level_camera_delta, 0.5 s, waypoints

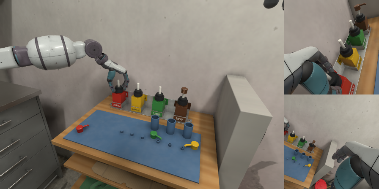R 174 -37 208, 0 100 0, 46 0 89, 119, tips 21 -14 152, 30 130 154, 6 130 155. L -126 354 797, 0 100 0, -88 0 -47, 40, tips 29 -27 153, 29 -90 154, 5 -85 154. Camera 472, 1 44 90, 100 -2 0

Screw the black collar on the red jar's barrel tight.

R501500500500500500500t500500500i500500500 L501501499499519500485t487475493i500517496m502507497
